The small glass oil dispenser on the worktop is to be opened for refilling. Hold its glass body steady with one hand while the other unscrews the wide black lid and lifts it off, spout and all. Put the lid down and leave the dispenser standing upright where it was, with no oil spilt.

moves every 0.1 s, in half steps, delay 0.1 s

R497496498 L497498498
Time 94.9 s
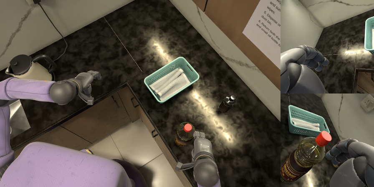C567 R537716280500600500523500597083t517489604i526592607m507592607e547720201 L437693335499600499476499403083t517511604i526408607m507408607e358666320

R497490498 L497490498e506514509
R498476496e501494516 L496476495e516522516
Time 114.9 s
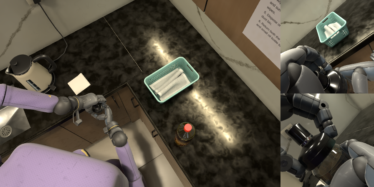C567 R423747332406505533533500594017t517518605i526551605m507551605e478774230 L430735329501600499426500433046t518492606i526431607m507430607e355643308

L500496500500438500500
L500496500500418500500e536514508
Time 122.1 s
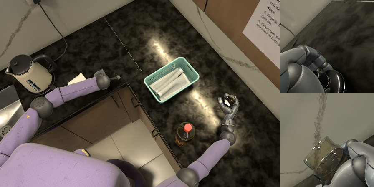C567 R586761348457506590590500543018t517518605i526551605m507551605e529739253 L428772383500600500552500414046t517493606i526431607m507431607e376711323

R493504500
R492504497
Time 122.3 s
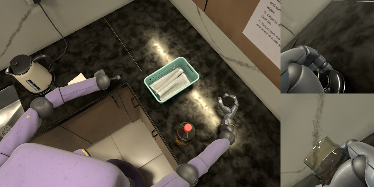C567 R586761348457505590590500543018t517518605i526551605m507551605e529738255 L428772383500600500552500414046t517493606i526431607m507431607e376711323

hold
hold
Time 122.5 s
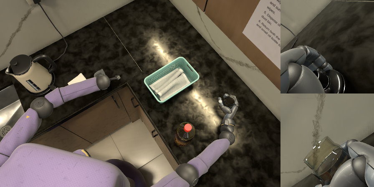C567 R586761348457506590590499543018t518518605i526551605m507551605e529738255 L428772383500600501552500414046t517493606i526431607m507431607e376712323

R494500498t499518497i500487494m500496499 L497500498t501467493i500522493m500512497
R494498498t500507499i500495498m500498500 L497498498t500486499i500510498m500505499
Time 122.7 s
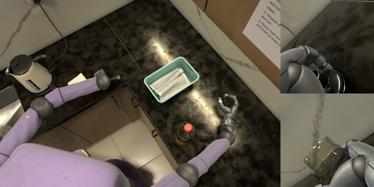C567 R586761348457506590590500543018t518518605i526551605m507551605e529738255 L428772383500600500552500414046t517493606i526431607m507431607e376712323

Rt500499500i500501500m500501500 L497496498t500501500i500499500m500499500
R492498497t500498500i500503500m500503500 Lt500503500i500497500m500497500
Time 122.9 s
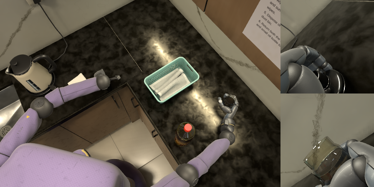C567 R586761349457506590590500543021t518516605i526552605m507552605e529738255 L428772383500600500552500414049t517494606i526430607m507430607e376711323

R492498497502500501500t500497500i500504500m500504500 Lt500504500i500495500m500495500
Rt500488500i500519500m500518500 Lt500512499i500487500m500486500
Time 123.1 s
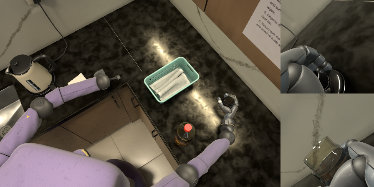C567 R586762349457506590590500543026t518514605i526555605m507555605e529739255 L428772383500600500552500414053t517496606i526427607m507427607e376711323

Rt499474499i500534500m500529501 Lm500486500
R493494495t499475498i500532499m500530500 Lt500506500m500492500e505508496
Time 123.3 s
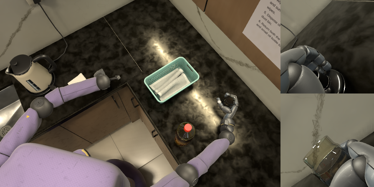C567 R586762349457505590590500543041t518508605i526565606m507565606e529738255 L428772383500600500552500414066t517502605i526421607m507421607e376711323

R492494494t499487499i500516500m500515500 L498488496t499500500
Rt500499500i500504500 L496478495
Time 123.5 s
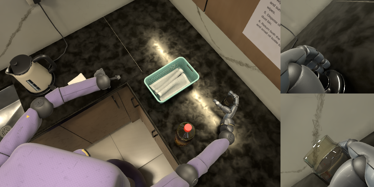C567 R585762349457505590590500543080t517490604i526585606m507585606e529739255 L428772383500600500552500414074t517506605i526416607m507416607e376712323

Rt500506501i500498500 L497460498
R493494495t500506501 L496448499
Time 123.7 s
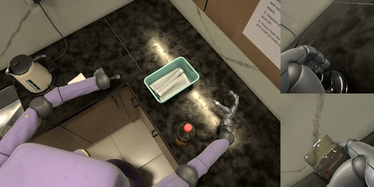C567 R585762348457505590590500543081t517490604i526586606m507586606e529740254 L428769382500600501552500414073t517504605i526416607m507416607e375711323

Rt500504501i500499500m500499500 L498440499
R495494494 L498438496
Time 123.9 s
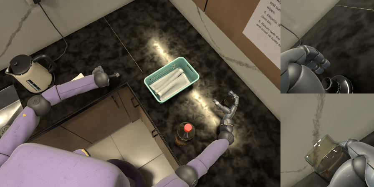C567 R585762348457505590590500543075t517495605i526585606m507585606e528740253 L428761383500600501552500414073t517504605i526416607m507416607e373707324

R499490487 L497440498
R506490477 L497444498
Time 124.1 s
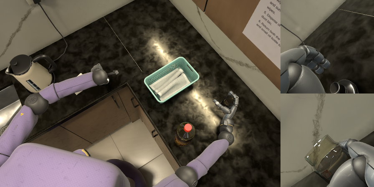C567 R585761347457505590590500543075t517495606i526585606m507585606e529741252 L428755383500600501552501414073t517504605i526416607m507416607e373704325

R513486463 L497456498
R518480449 L497470498
